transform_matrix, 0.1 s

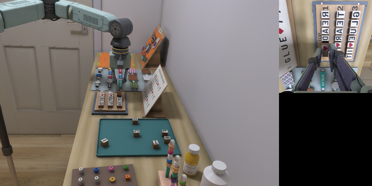R 615 299 64, 0 0 -100, -93 -38 0, 18. Base. Camera 942 -554 493, -24 86 -44, 95 30 6
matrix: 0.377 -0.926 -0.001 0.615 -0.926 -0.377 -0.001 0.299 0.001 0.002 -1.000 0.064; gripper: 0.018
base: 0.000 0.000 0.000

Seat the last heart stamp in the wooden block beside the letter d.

matrix: 0.375 -0.927 -0.001 0.616 -0.927 -0.375 -0.002 0.300 0.001 0.002 -1.000 0.052; gripper: 0.010
